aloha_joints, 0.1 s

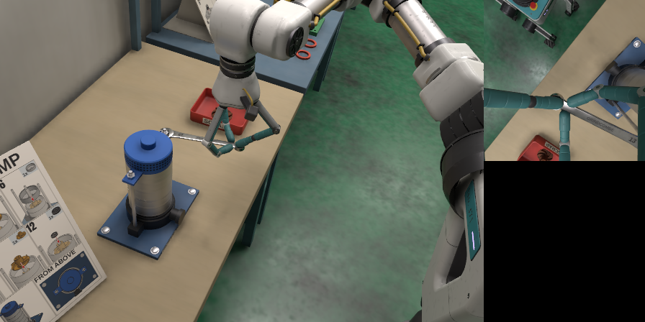R joints 118 55 -99 130 108 -91 68, 457 -196 942, -8 -1 -100, 99 10 -8, 9, tips 0 -9 164, 9 6 166, -11 7 166. Torso joints 266. Base. Camera 328 430 1573, 12 -69 -71, -95 -29 12
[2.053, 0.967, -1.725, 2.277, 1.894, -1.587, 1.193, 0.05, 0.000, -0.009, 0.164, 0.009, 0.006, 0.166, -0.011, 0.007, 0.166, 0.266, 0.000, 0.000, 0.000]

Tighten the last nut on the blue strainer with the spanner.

[2.055, 0.936, -1.723, 2.276, 1.904, -1.570, 1.299, 0.00, 0.000, -0.011, 0.166, 0.005, 0.004, 0.163, -0.005, 0.005, 0.162, 0.266, 0.000, 0.000, 0.000]
